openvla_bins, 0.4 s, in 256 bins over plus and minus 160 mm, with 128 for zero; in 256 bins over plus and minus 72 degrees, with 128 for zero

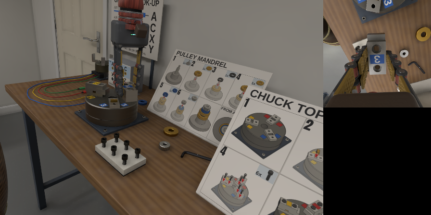R -100 -61 630, -11 91 40, 88 -10 47, 35. Camera 408, 11 -91 -41

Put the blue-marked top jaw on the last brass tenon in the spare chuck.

90 105 194 126 141 134 1
